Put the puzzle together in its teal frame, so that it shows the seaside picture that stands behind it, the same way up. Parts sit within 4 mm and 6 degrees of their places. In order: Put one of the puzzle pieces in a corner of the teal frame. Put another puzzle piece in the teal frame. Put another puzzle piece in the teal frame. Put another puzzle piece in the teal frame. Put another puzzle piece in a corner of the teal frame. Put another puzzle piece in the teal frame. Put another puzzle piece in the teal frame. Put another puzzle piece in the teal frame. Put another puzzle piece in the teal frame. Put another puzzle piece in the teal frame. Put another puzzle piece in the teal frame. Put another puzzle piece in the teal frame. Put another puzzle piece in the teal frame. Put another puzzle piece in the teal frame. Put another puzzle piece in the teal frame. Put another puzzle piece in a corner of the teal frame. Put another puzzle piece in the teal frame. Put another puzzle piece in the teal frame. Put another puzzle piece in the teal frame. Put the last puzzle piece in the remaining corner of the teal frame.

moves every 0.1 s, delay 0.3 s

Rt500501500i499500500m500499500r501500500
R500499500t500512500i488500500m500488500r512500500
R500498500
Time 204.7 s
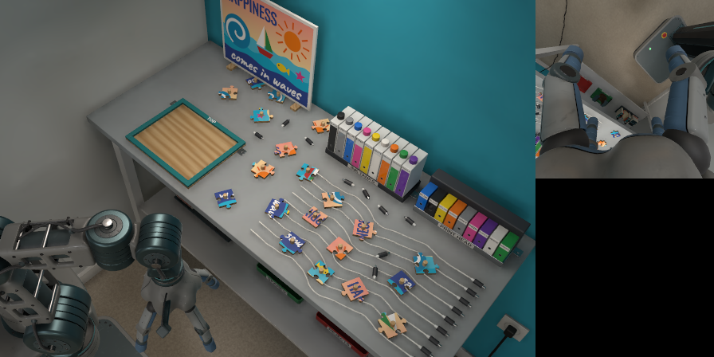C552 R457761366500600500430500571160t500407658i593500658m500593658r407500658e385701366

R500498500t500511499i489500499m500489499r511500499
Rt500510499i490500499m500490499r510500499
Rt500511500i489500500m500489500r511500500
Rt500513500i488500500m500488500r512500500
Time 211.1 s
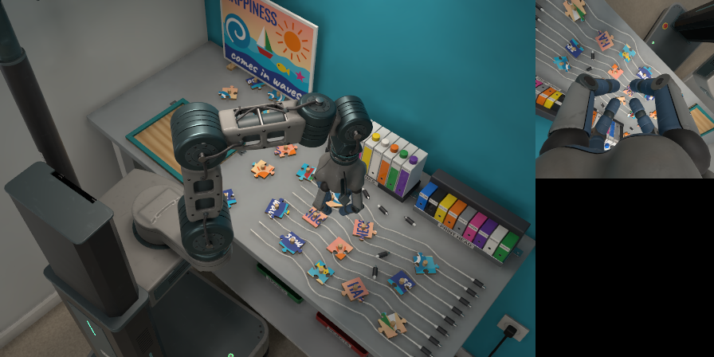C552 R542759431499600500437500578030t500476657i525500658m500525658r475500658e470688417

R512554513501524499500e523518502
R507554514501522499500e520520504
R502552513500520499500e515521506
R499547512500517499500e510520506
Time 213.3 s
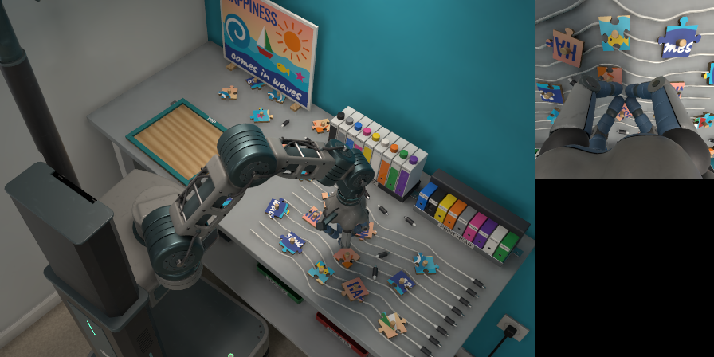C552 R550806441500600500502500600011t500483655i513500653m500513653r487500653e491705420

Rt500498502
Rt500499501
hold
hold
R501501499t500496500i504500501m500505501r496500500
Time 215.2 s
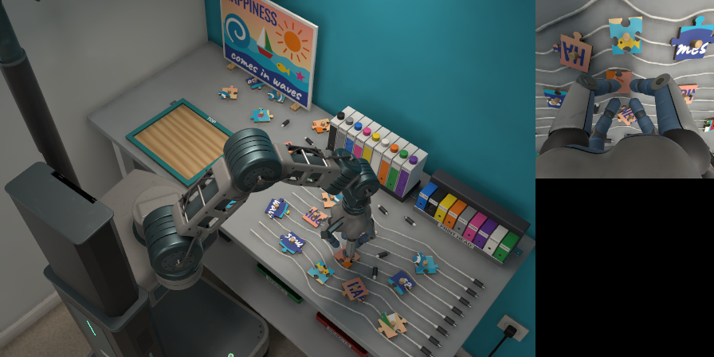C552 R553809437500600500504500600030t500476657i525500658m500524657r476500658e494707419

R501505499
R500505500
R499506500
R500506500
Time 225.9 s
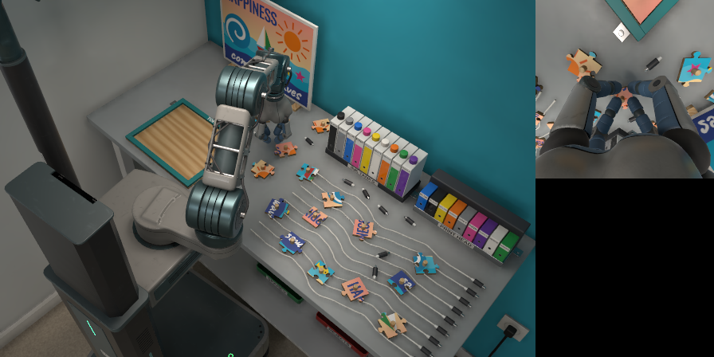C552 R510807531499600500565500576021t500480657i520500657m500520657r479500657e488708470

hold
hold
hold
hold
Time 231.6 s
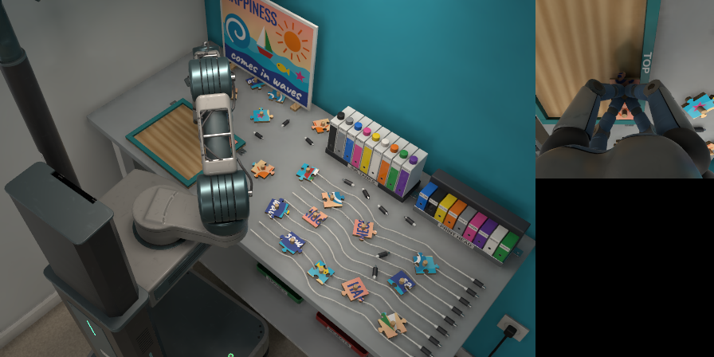C552 R463814546500600500600500502007t500488657i512500657m500513657r487500657e470712484

hold
Rt500507496r513500493
Rt500504499i493500497m500494497r507500497
Rt500499500i501500500m500501500r499500500
Rt500498500i502500500m500503500r498500500
Rt500497500i503500500m500503500r497500500
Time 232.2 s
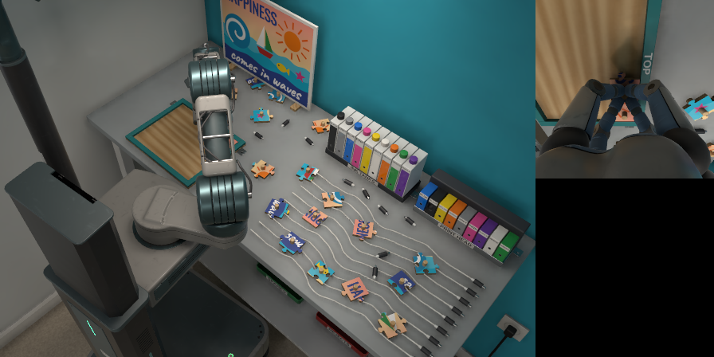C552 R463815546500600500600500502007t500488657i512500657m500513657r487500657e470713484

hold
Rt500499500m500500499
Rt500499500i502500500m500501500
Rt500498500i502500500
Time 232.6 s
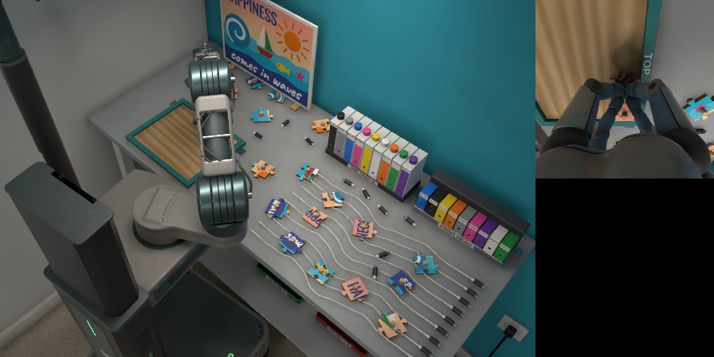C552 R463815546500600500600500502012t500485657i514500657m500516657r484500657e470713484

R500497500t500496500i505500500m500504501r497500500
R500492500t500496500i504500500
R503487498500499500500r497500500
R508485494500496500500
R517485486500491500500
R526486479500486500500
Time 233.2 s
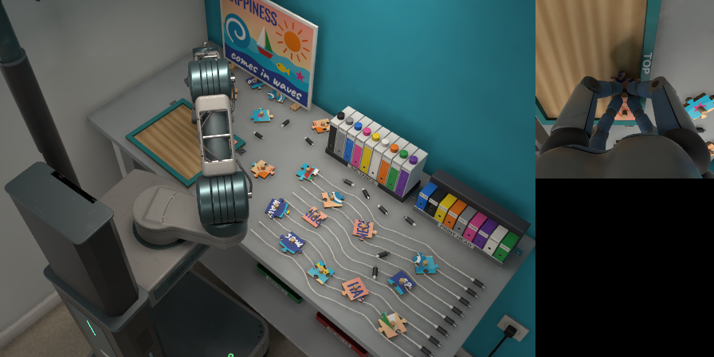C552 R462814546500600500600500502019t500481657i519500657m500519657r481500657e470713484

R536491471500480500500
R545496463500475500500
R551499458500472500500e515490466
R553500457499471500500
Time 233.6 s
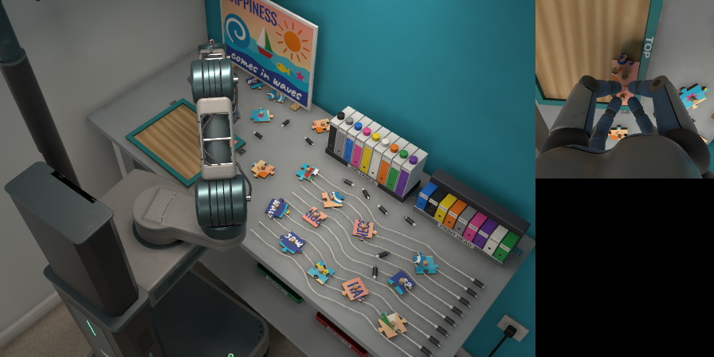C552 R469808541500600500599500515022t500480657i520500657m500520657r480500657e473708477

R553500457499470500500
R553500457499470500500
R553500456500470499500
R552500456500470499500
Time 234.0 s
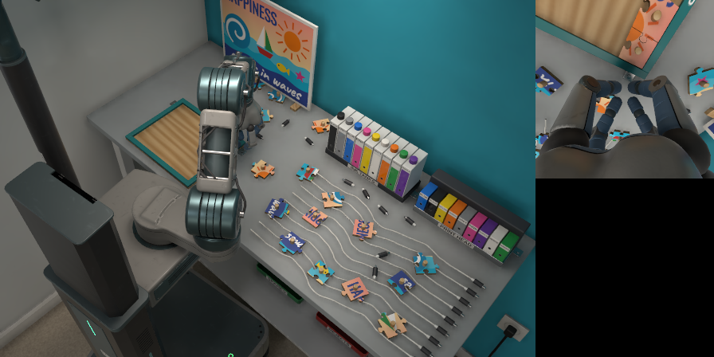C552 R489807524500600501586500551022t500480657i520500657m500520657r480500657e479703463

R553500457499470499500e514502478
R553500457499470500500
R553500457500469500500
R553500458500469499500
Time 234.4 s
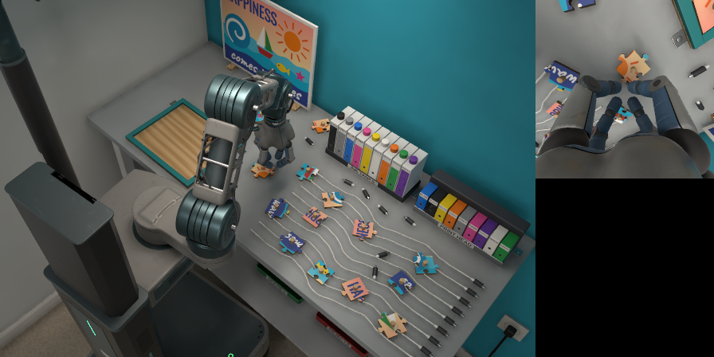C552 R511807505500600501557499582022t500480657i520500657m500520657r480500657e485700452

R553500457499470499500
R552500457499470499500
R553500457500470499500e522510484
R552500458500471499500e523515484
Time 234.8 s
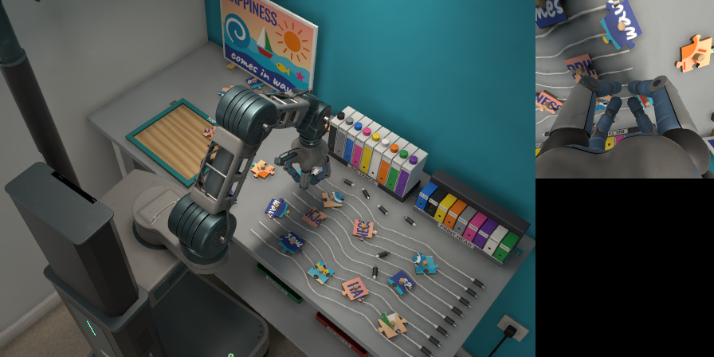C552 R533807486500600501516499599022t500480657i520500657m500520657r480500657e492701443

R546500461500474499500
R539500468500477499500
R529503478499483499500
R519506486499489499500
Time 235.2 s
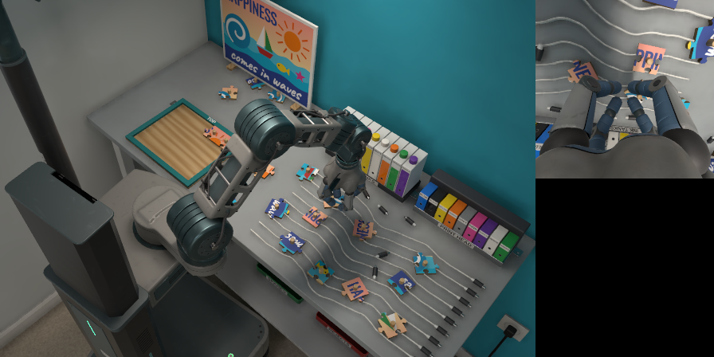C552 R555807468500600500474499597022t500480657i520500657m500520657r480500657e502705436

R509506493500494500500
hold
R500501500
hold
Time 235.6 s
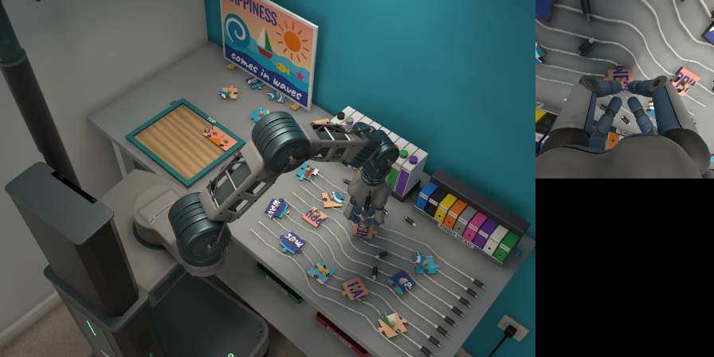C552 R567808457500600500450500587022t500480657i520500657m500520657r480500657e509709432

hold
R500507500
R500514500i499500500m500499500r501500500
R500517500t500503499i495500498m500494498r505500498
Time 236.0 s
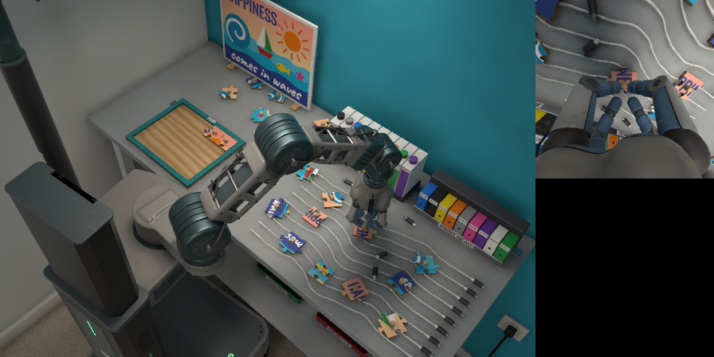C552 R568809456499600500448499586022t500480657i520500657m500520657r480500657e510710432

R500515500t500502500i498500500m500498500r502500500
R500511500t500502499i496500498m500496498r504500498
R500507501t500503501i497500501m500497501r502500501
R500503501500500499500t500503501r503500501
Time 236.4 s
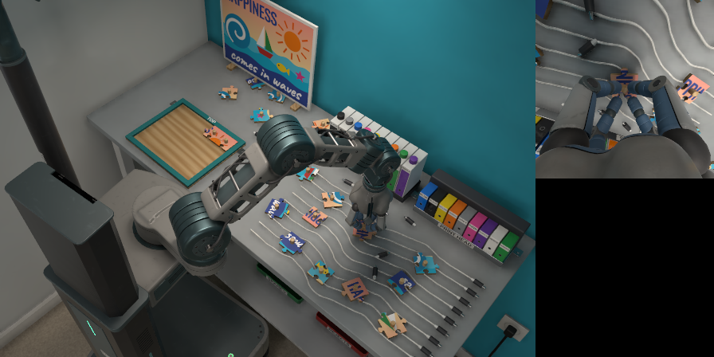C552 R568814456499600500448499586020t500480657i519500657m500519657r481500657e511711433

Rt500503501i498500501
Rt500505500i496500500m500496500r504500500
Rt500505500i495500500m500495500r505500500
Rt500501500i499500500m500499500r503500500
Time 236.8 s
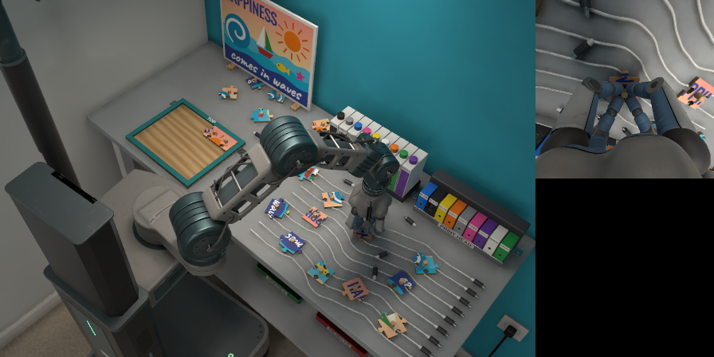C552 R568817457500600500449500586012t500484657i516500657m500515657r484500657e512713433

Rt500504498i494500497m500494497r506500497
Rt500507495i489500493m500488493r511500493
Rt500511494i484500491m500484491r515500491
Rt500510494i485500491m500485491
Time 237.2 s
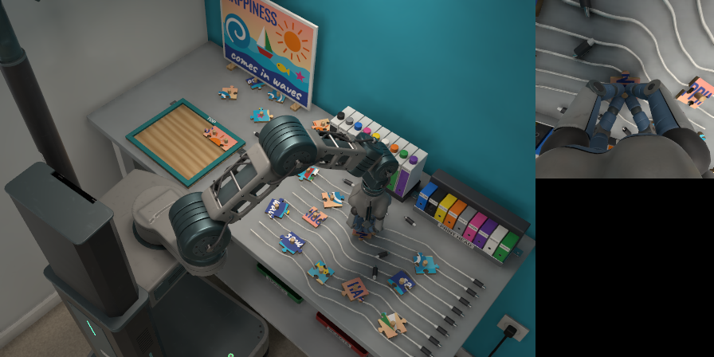C552 R568817457500600500448500586009t500486659i514500658m500514659r486500658e512712433

Ri486500492
Rt500509495
hold
hold
R500494500
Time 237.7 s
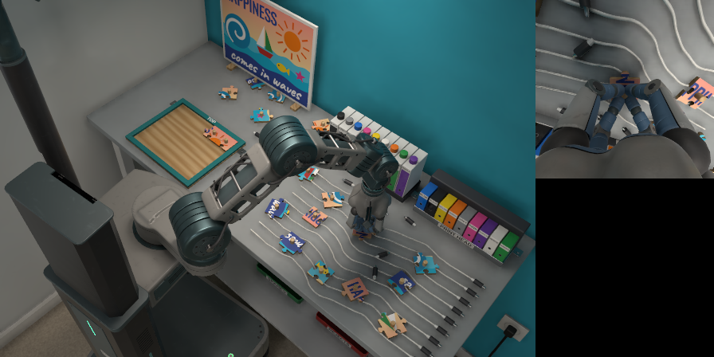C552 R568817457500600500448500586006t500487657i513500657m500513657r487500657e512713433

R499487500
R495480503500502500500
R490478508500505500500
R480481517500510501500
R471487525500515501500e480490505
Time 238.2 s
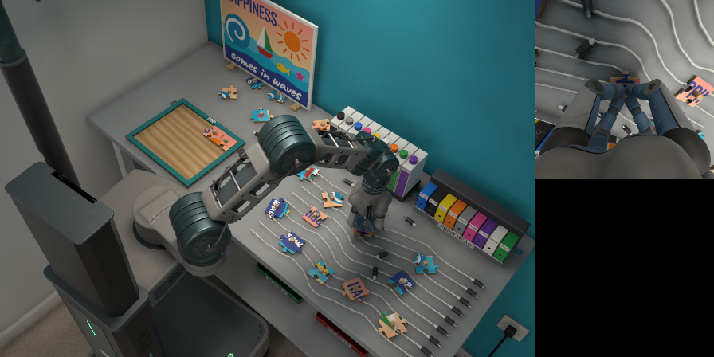C552 R568814456500600500448500586006t500487657i513500657m500513657r487500657e511711433

R461493533499520500500
R453497538500524500500
R449499543500526500500
R447500543500527501500
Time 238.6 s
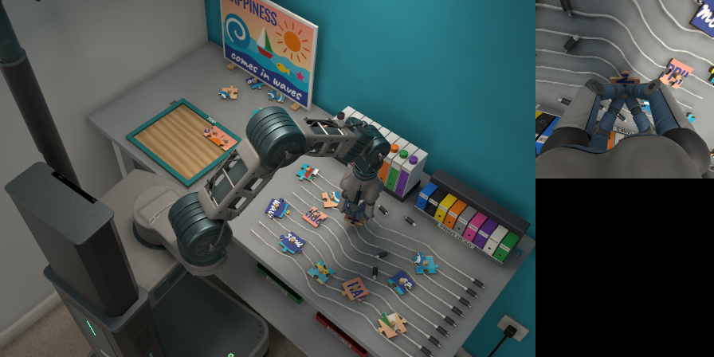C552 R561807463500600500461500592006t500487657i513500657m500513657r487500657e504706434

R447500543500528501500
R448500543501528501500e482498517
R448500544501527501500e482500517
R447500543500527501500
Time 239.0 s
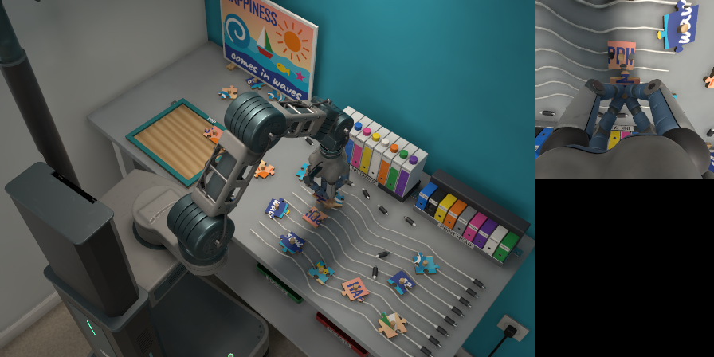C552 R540806480501600500496500600006t500487657i513500657m500513657r487500657e495701441

R448500543500527501500
R448500543500527500500
R448500543501528500500
R447500544501528500500
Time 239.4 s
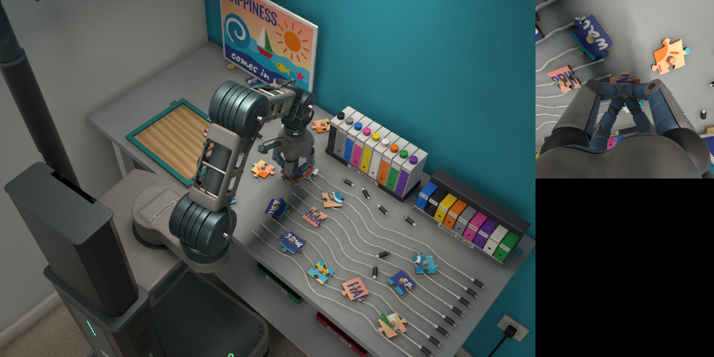C552 R518806499500600500535500594006t500487657i513500657m500513657r487500657e487700449

R448500544501527501500e486510528
R448500543500527501500e485513529
R448500542500527501500
R448500543501527500500
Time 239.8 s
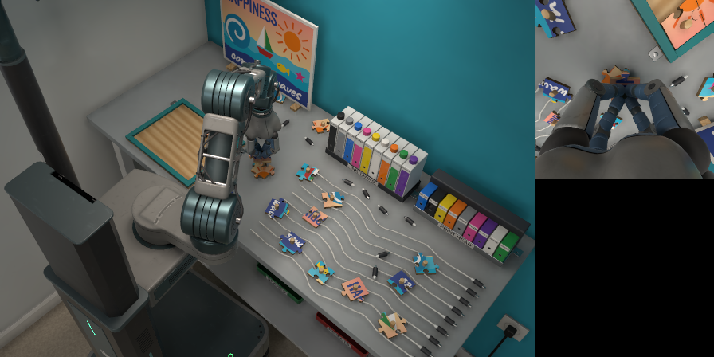C552 R497806517501600500569500573006t500487657i513500657m500513657r487500657e481701460

R449500543501527500500
R450500541501526500500
R457500536501523500500
R465501529501519500500e486514523
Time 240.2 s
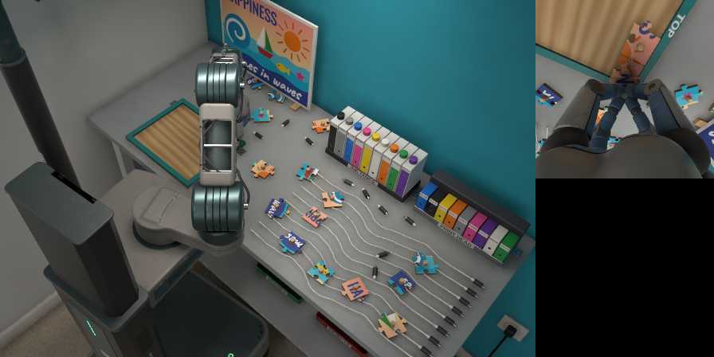C552 R475806536500600499591500541006t500487657i513500657m500513657r487500657e475706473

R477503519501513501500
R486506511500508501500
R494509506
R498510502
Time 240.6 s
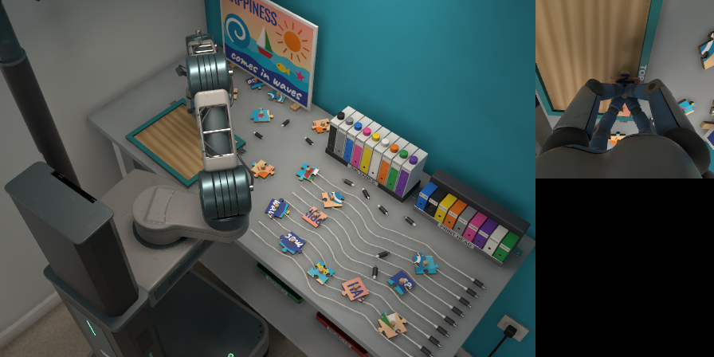C552 R457806552501600500600499509006t500487657i513500657m500513657r487500657e468712487

R500508500
R501506500
R500504500501500500500
R500502500
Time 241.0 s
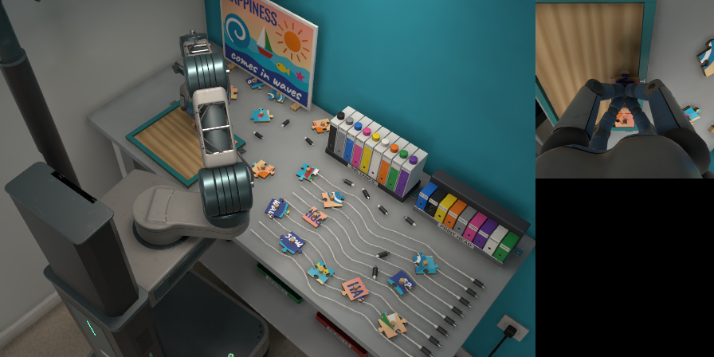C552 R453810555500600499600500502006t500487657i513500657m500513657r487500657e467715491

hold
hold
R501501500500499500500
R502503500500498500500
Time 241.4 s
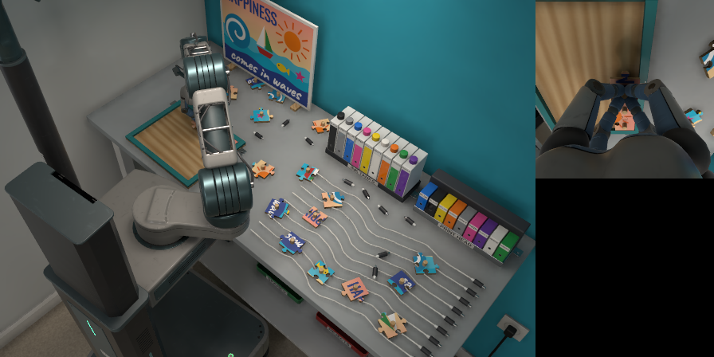C552 R453811555500600500600500502006t500487657i513500657m500513657r487500657e467715491

R502505500500498500500
R501506500
R500506500
R500506500
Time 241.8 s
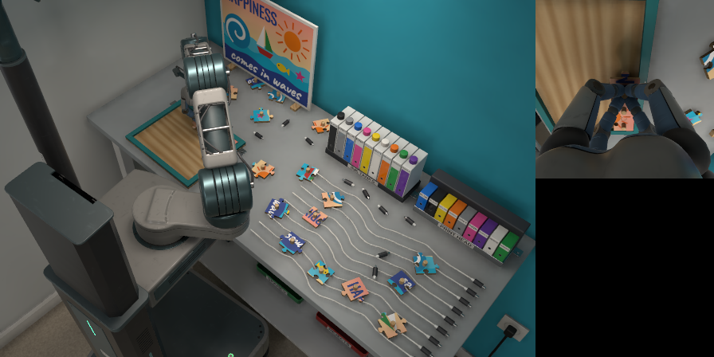C552 R454812555500600500600500504006t500487657i513500657m500513657r487500657e467715491

R500500500
hold
R500497500
hold
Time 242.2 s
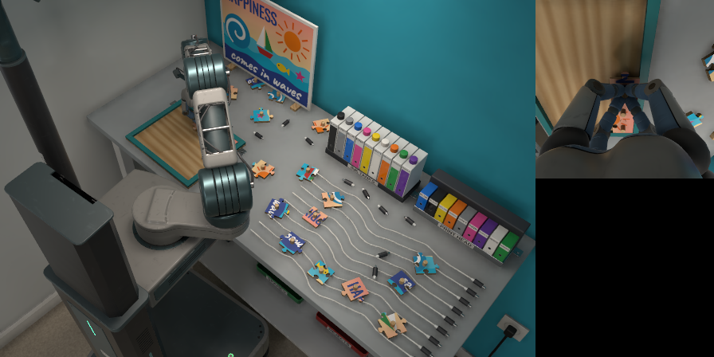C552 R454814555500600500600500504006t500487657i513500657m500512657r488500657e467716492

hold
hold
R500498500
R500496500
R500496500
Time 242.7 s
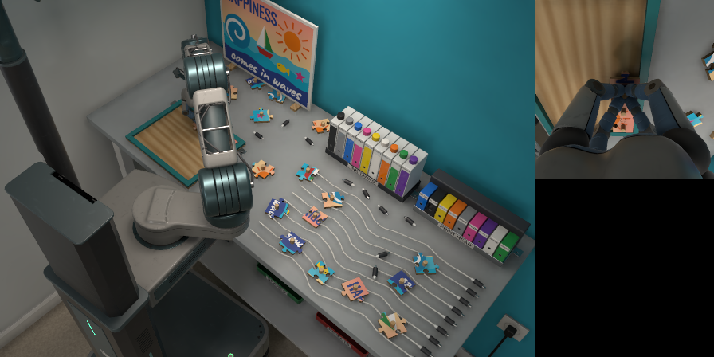C552 R454813555500600500600500504006t500487657i513500657m500513657r487500657e467716491

R500497500
Rt500508496i485500492
hold
hold
